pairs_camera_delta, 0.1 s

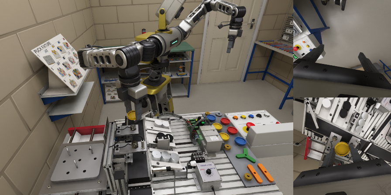R -47 56 608, 4 85 53, 68 36 -64, 45. L 539 -316 1079, 4 85 53, 53 -47 71, 110. Base. Camera 1485, -4 -85 -53

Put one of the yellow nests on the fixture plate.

R: position x=-52 y=+2 z=-11 rotation rx=-0.4 ry=-3.6 rz=-1.9 grip=-9 | L: position x=+0 y=+0 z=+0 | base forward=+0 left=+0 turn_left=+0.0
